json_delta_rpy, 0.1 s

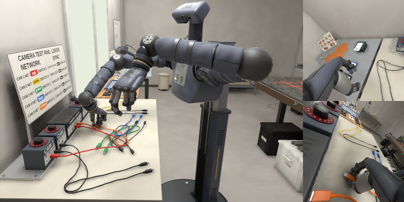R 542 -180 15, 5 -5 -100, -69 -72 0, 13, tips 15 32 124, 23 60 126, 6 61 125, -10 40 66, -22 39 60. L 493 359 299, 4 -6 -100, -82 -58 0, 34, tips 15 -22 124, 24 -72 125, 7 -71 125, -10 -40 66, -22 -39 59. Base. Camera 628 1017 544, -31 -90 -31, -95 32 1

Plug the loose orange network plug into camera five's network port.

{"right": {"grip": 0.00, "thumb": {"thumb_x": 0.9, "thumb_y": 5.7, "thumb_z": -3.9}, "index": {"index_x": -0.9, "index_y": -2.7, "index_z": -2.0}, "middle": {"middle_x": 0.0, "middle_y": -1.0, "middle_z": -2.9}, "ring": {"ring_x": 0.1, "ring_y": 0.0, "ring_z": -1.1}, "little": {"little_x": 0.8, "little_y": 0.0, "little_z": -1.1}}}
